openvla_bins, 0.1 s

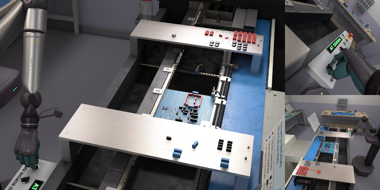R -390 251 1478, -1 82 57, -5 56 -82, 5, tips 16 31 125, 16 58 126, 6 43 75, -10 40 66, -21 39 60. Base. Camera 1196, 1 -82 -57

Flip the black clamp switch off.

128 128 128 129 100 109 0 128 136 126 129 121 125 128 128 127 128 128 127 129 128 127 128 128 128
